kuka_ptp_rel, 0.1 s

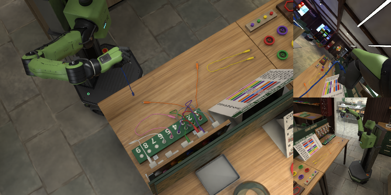R joints 23 128 84 63 120, 401 -340 1316, 52 34 -78, 47 65 59, 1, tips 18 36 106, 19 58 109, 7 45 63, -10 43 57. Torso joints 521. Base. Camera 719 -896 2512, -16 33 -93, 96 29 -6

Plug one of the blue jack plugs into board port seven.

GRIP(0.1)
